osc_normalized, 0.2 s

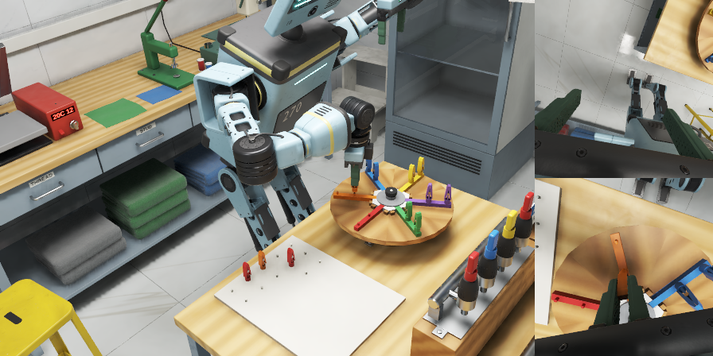R 401 -169 146, -1 0 -100, -40 92 0, 12. L 276 256 399, 0 0 -100, 0 -100 0, 110. Base. Camera 1044 -1263 1023, -55 62 -56, 78 61 -8

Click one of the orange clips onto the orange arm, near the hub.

[0.001, 0.001, -0.075, 0.000, 0.000, 0.000, 1.00, 0.000, 0.000, 0.000, 0.000, 0.000, 0.000, -1.00, 0.000, 0.000, 0.000]
